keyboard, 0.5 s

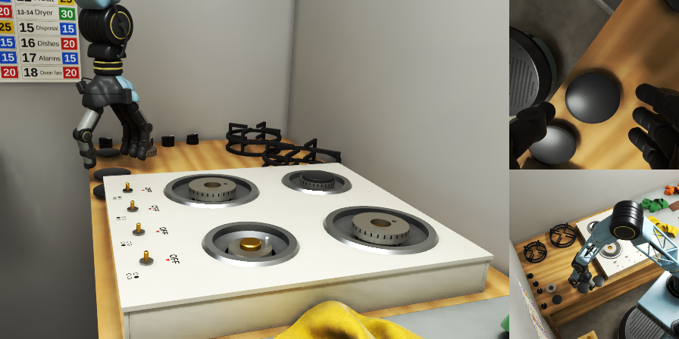R -305 306 1062, 0 100 1, 60 -1 80, 94, tips 0 -59 176, 30 57 178, 0 58 178, -30 57 178. Camera 365, 1 30 95, 100 -4 0

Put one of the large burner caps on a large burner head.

> a2 f32 q4
